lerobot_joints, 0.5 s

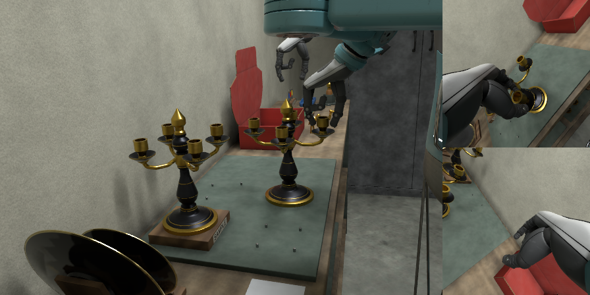R joints 126 75 -114 121 81 -57 31, 471 -302 264, 0 0 -100, 95 32 0, 28, tips 15 17 124, 15 76 125, 6 44 74. L joints 102 13 -98 131 53 -91 106, 358 -17 202, 0 -1 -100, -97 24 0, 18, tips 15 -23 124, 15 -69 125, 6 -44 69. Torso joints 316. Camera 288 810 408, 34 -89 -30, -94 -33 -8
{"right_j1.pos": 126.2, "right_j2.pos": 75.0, "right_j3.pos": -114.3, "right_j4.pos": 121.1, "right_j5.pos": 80.5, "right_j6.pos": -57.1, "right_j7.pos": 30.9, "right_grip.pos": 29, "right_thumb_x.pos": 15.0, "right_thumb_y.pos": 17.1, "right_thumb_z.pos": 124.3, "right_index_x.pos": 15.1, "right_index_y.pos": 76.1, "right_index_z.pos": 125.4, "right_middle_x.pos": 6.1, "right_middle_y.pos": 43.7, "right_middle_z.pos": 73.8, "left_j1.pos": 101.9, "left_j2.pos": 13.2, "left_j3.pos": -97.9, "left_j4.pos": 131.0, "left_j5.pos": 53.3, "left_j6.pos": -91.0, "left_j7.pos": 106.0, "left_grip.pos": 19, "left_thumb_x.pos": 15.2, "left_thumb_y.pos": -23.5, "left_thumb_z.pos": 124.2, "left_index_x.pos": 15.0, "left_index_y.pos": -69.5, "left_index_z.pos": 125.0, "left_middle_x.pos": 6.3, "left_middle_y.pos": -43.6, "left_middle_z.pos": 69.2, "t1.pos": 316.0}

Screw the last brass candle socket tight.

{"right_j1.pos": 126.3, "right_j2.pos": 75.0, "right_j3.pos": -114.3, "right_j4.pos": 121.1, "right_j5.pos": 80.6, "right_j6.pos": -57.1, "right_j7.pos": 30.9, "right_grip.pos": 29, "right_thumb_x.pos": 15.2, "right_thumb_y.pos": 16.7, "right_thumb_z.pos": 124.4, "right_index_x.pos": 15.5, "right_index_y.pos": 76.8, "right_index_z.pos": 125.4, "right_middle_x.pos": 5.8, "right_middle_y.pos": 43.9, "right_middle_z.pos": 73.4, "left_j1.pos": 103.0, "left_j2.pos": -6.5, "left_j3.pos": -97.7, "left_j4.pos": 107.2, "left_j5.pos": 81.0, "left_j6.pos": -115.3, "left_j7.pos": 160.1, "left_grip.pos": 19, "left_thumb_x.pos": 15.7, "left_thumb_y.pos": -22.9, "left_thumb_z.pos": 124.2, "left_index_x.pos": 15.0, "left_index_y.pos": -69.2, "left_index_z.pos": 124.9, "left_middle_x.pos": 6.3, "left_middle_y.pos": -43.4, "left_middle_z.pos": 72.1, "t1.pos": 315.5}
